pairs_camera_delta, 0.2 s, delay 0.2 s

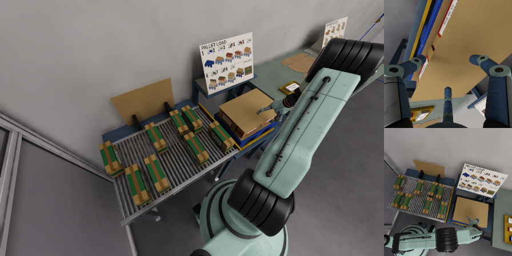R 476 -92 849, -19 26 95, -48 -86 14, 95, tips 0 -56 147, 48 28 147, -48 28 147. Base. Head -31 55. Camera 748, 0 -57 -82

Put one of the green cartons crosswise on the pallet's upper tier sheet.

position x=-23 y=-5 z=-8 rotation rx=-0.1 ry=-1.4 rz=-3.8 grip=+3 thumb thumb_x=+0 thumb_y=-1 thumb_z=+0 index index_x=+1 index_y=+1 index_z=+0 middle middle_x=-1 middle_y=+1 middle_z=+0 | base forward=+0 left=+0 turn_left=+0.0
